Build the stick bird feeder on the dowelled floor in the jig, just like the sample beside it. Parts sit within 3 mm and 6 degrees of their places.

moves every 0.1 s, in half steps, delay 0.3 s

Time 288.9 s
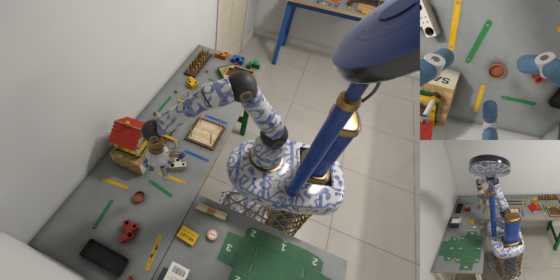C553 R453740391500600500443500418063t500452647i531518638m469518638e524642408

R500544502t500511492i497498499m503498499
R498544500t500507497i499500500m501500500
R498544500t500499504i494497498m506497498
R500542500t500493503i499499500m501499500
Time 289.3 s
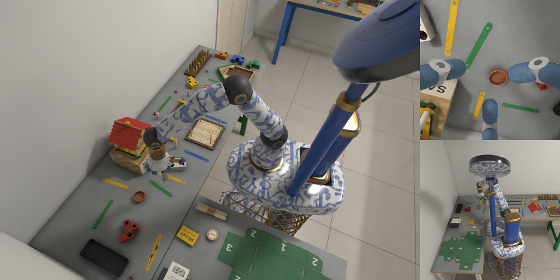C553 R453748391500600500443500418045t500466636i525514633m475514633e521644408

R500544502t500499498
R498544502t500503496
R498544502
R500544500t500502499
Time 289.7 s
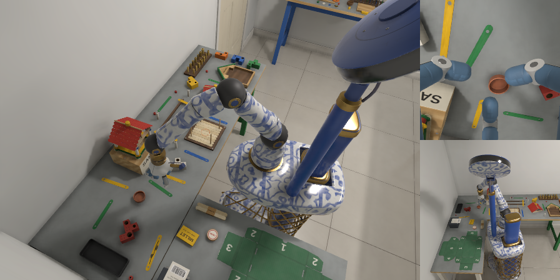C553 R453758391500600500443500418038t500469636i521512632m479512632e516647407

R500542500t500503500
R500544500
R498544502
R498542502
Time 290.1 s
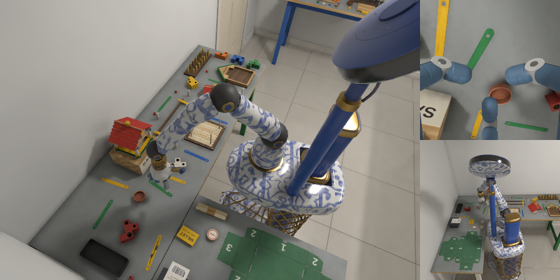C553 R453768391500600500443500418037t500471632i522513632m478513632e512651406

R500540502
R500536500
R500530500
R500522500
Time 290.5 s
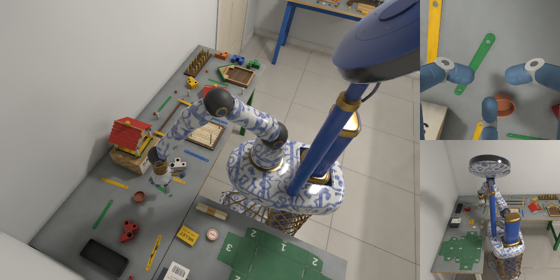C553 R452777391500600500443500418036t500474632i522513632m478513632e507656405

R500518500
R500512500
hold
hold
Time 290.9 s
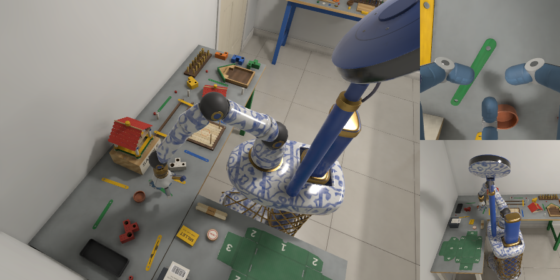C553 R452784392500600500443500418036t500474632i522513632m478513632e504660405

hold
R488512510
R474528520
R464540527500502500500
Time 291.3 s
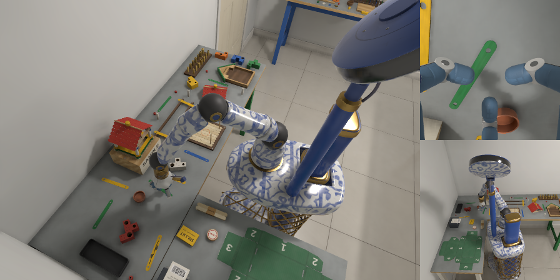C553 R452785392500600500443500418036t500474632i522513632m478513632e503660405

R466544524
R478542518
R490536508
R498526502
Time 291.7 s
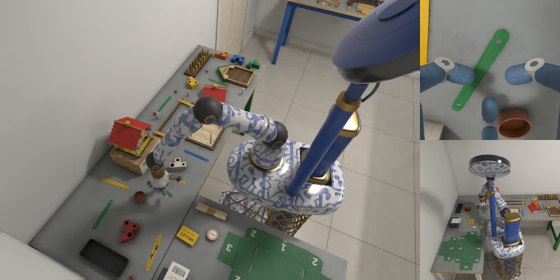C553 R446793396501600500443500418036t500474632i522513632m478513632e497668407

R500518500
hold
hold
Rt500502501i498499501m502499501
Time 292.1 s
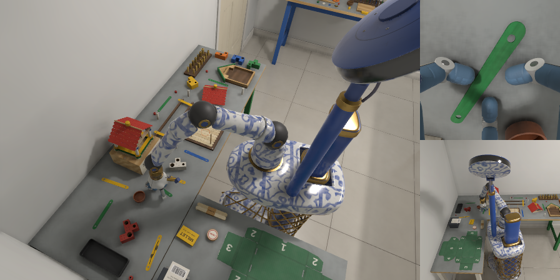C553 R445799397500600500443500418036t500474632i522513632m478513632e495673407

Rt500504501i496498501m504498501
Ri496498500
Rt500504500i495498500m504498500
Rt500503500i495498500m505498500
Rt500503500i496498500m504498500
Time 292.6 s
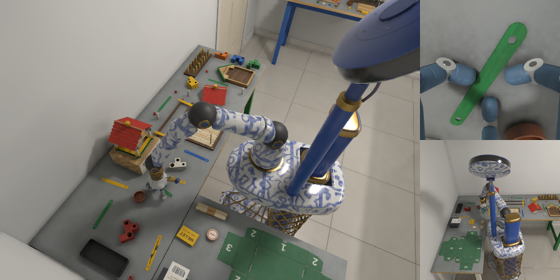C553 R445799397500600500443500418032t500476633i521512633m479512633e495673407

Rt500503500i496497500m504498500
Rt500499500i496497500m500499500
Ri496497500m499500500
Rt500501499i499498499m502498499
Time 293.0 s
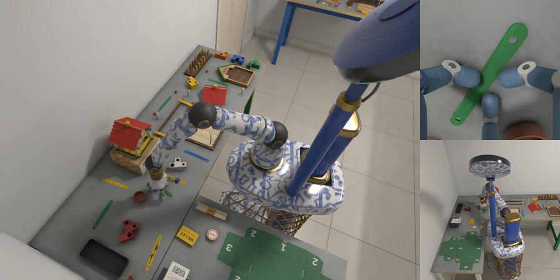C553 R445799397500600500443500418022t500480632i515509633m484509632e495673407

Rt500504499i499498498m504498498
R500496500
R500486500500502500500m503497499
R502464500500506500500t500504498m501497499
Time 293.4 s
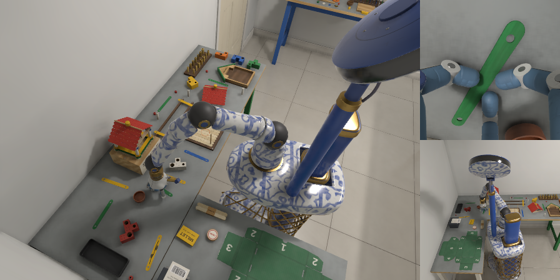C553 R445799397500600500443500418019t500479632i512508633m485509632e495673407

R504446506500512500500
R514438534500522500500i498498499m501498499
R529440566500532500500e536442525
R537452587500536500500e536448533
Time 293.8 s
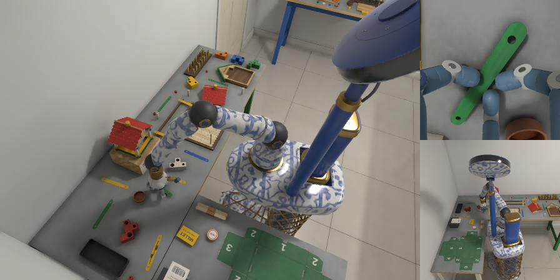C553 R445794397500600500440500420017t500480633i512508632m488508632e497668407

R541466593500538498500e533458538
R541472597500538498500e529464542
R541472599500538500500e529466542
R543472597500538500500
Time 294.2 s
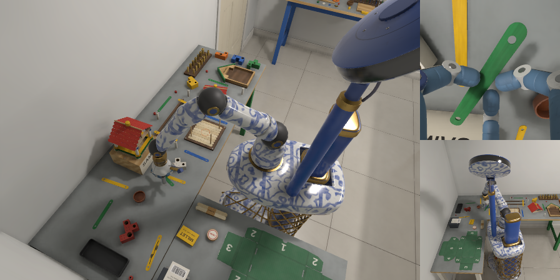C553 R450784409499600500426499433017t500480633i511508632m488508632e503659412

R543474597500538498500
R541474597500538498500
R541472599500538498500
R543472597500538498500
